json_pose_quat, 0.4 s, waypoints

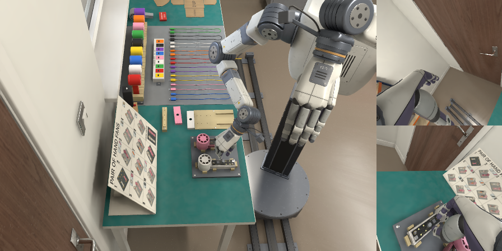R 329 -252 96, 0 0 -100, 84 -54 0, 8, tips 15 30 124, 15 64 125, 7 43 72, -10 40 63, -22 40 56. L 597 -68 773, 0 0 -100, -100 0 0, 96, tips 15 12 123, 21 -106 124, 4 -106 125, -13 -107 122, -28 -104 102. Base. Camera 1110 -102 1342, -55 -23 -80, -41 91 2
{"right": {"position": [0.329, -0.252, 0.096], "rotation": [0.001, -0.879, -0.477, 0.002], "gripper": 0.008, "thumb": [0.015, 0.030, 0.124], "index": [0.015, 0.064, 0.125], "middle": [0.007, 0.043, 0.072], "ring": [-0.010, 0.040, 0.063], "little": [-0.022, 0.040, 0.056]}, "left": {"position": [0.597, -0.068, 0.773], "rotation": [0.000, 0.707, -0.707, 0.000], "gripper": 0.096, "thumb": [0.015, 0.012, 0.123], "index": [0.021, -0.106, 0.124], "middle": [0.004, -0.106, 0.125], "ring": [-0.013, -0.107, 0.122], "little": [-0.028, -0.104, 0.102]}, "base": [0.000, 0.000, 0.000]}

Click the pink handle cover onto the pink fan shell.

{"right": {"position": [0.329, -0.252, 0.098], "gripper": 0.009, "thumb": [0.015, 0.029, 0.125], "index": [0.015, 0.066, 0.126], "middle": [0.006, 0.043, 0.075], "ring": [-0.010, 0.040, 0.065], "little": [-0.021, 0.040, 0.059]}}
